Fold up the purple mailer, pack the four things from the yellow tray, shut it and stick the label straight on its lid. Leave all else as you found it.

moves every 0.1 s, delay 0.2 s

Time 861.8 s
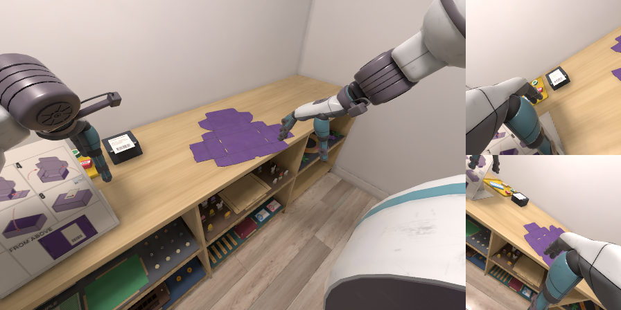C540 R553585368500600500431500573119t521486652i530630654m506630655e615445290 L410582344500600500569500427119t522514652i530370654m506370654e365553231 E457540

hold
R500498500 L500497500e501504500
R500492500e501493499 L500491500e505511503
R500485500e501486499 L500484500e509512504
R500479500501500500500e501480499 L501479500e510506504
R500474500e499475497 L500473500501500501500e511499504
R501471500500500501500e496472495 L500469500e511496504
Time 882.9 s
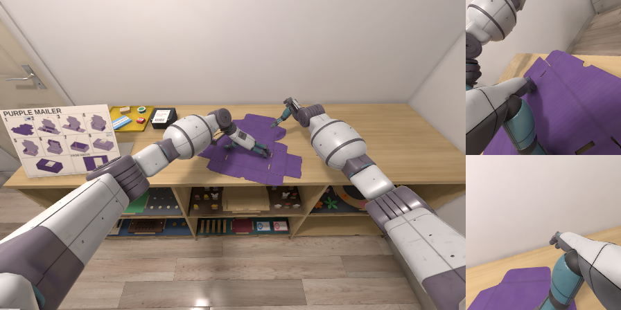C548 R559652458444574537548492588119t521455630i530660631m506660632e606613303 L516677414509596526404501528119t520545629i529339629m506340632e424605323 E500548

R500500503 Li502503502
Lt503499501i502504503
L500509501i503504503
Li503505504
hold
L500508501t503498502
Li503506504
Lt503498502
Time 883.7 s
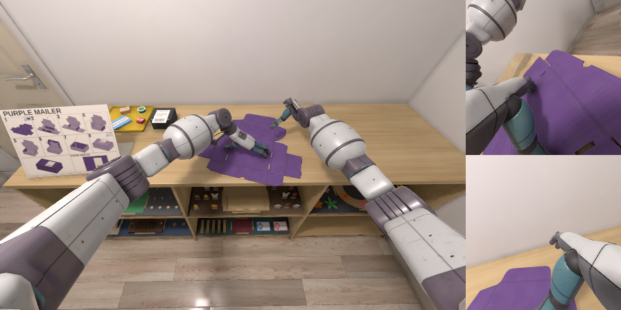C548 R559652458444574537548492588119t521455630i530660631m506660632e606614303 L516677414508596526404501528119t521545629i529338629m506340632e424605323 E500548

L500509500t503498502i503506505
L497509497t503498502i503507505
L492509488500498500500
L486509478500496500500i504507505
L480510470500494500500t506498502
L478510467500494500500t507498502i505508506
L478510467500494501500t508498502
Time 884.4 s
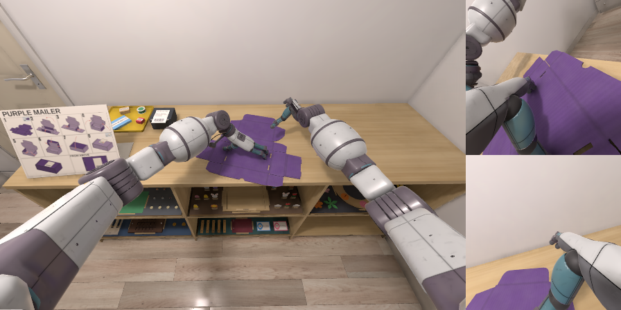C548 R559652458444574537548492588119t521455630i530660631m506660632e605613302 L513677410508596526403501525119t518545630i528339629m506340632e417607319 E500548

L478511467500493501500t509498502i505508506
L478511467500493500500
L478511467500494501500t509497502i506509506
L478511466499494501500
L479511468499494500500
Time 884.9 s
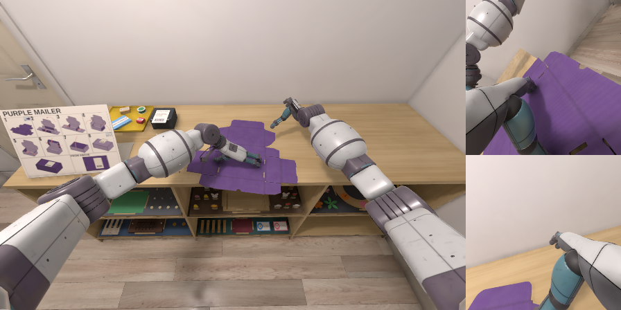C548 R559652458444574537548492588119t521455630i530660631m506660632e605613303 L503677394505596528401502513119t519545630i529339630m506340632e397611308 E500548

L482511473499495501500i506509506
L487511480500496501500t509498501i505509506
L493511489i505510506
L496511495
hold
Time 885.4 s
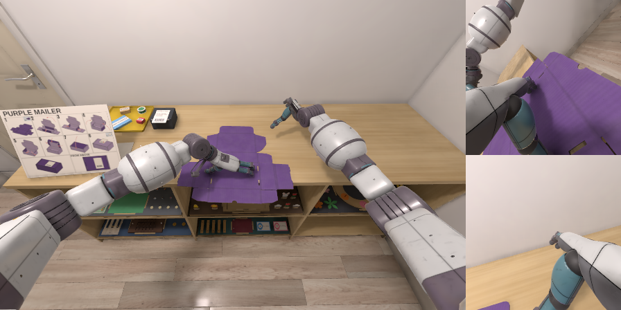C548 R559652458444574537548492588119t521455630i530660631m506660632e606613303 L495677381502596528400501504119t521544630i530339630m506340632e384611298 E500548

Li505510507
L496511495
L494511490i505511507
L492511487
L492511487
L493511489t506499500
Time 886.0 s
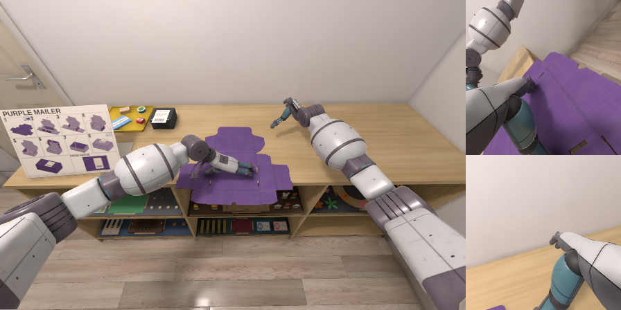C548 R559652458444574537548492588119t521455630i530660631m506660632e605613303 L494677378502596528400501503119t522544630i530340630m506340632e381611295 E500548

L495511493
hold
hold
R500507500 L498504496
R501513499 L498497493t505500500
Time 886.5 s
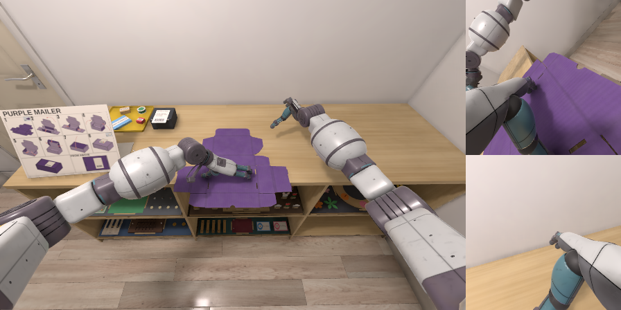C548 R559652458444574537548492588119t521455630i530660631m506660632e605613303 L492677376502596528400502503119t522544630i530341631m506340632e379611294 E500548

R502518498500500501500 L502496483
R502518498 L506497471500500501500t501501499i503505504
R502521497 L510499460t496501499i501500501
R502523497499501500500 L511501455t495501499i501497499
R503522497 L511501455499499500500i500496498
